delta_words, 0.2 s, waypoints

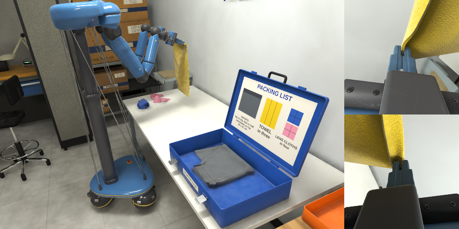R 56 291 1830, 83 44 35, 41 -90 18, 3. L -31 269 2039, 84 40 36, -37 92 -15, 4. Base. Camera 850, -3 43 90, 100 7 0

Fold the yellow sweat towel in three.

R up 3 away 1 tipaway 0 close 3 L left 1 up 3 away 1 tipaway 0 open 1 B500500500
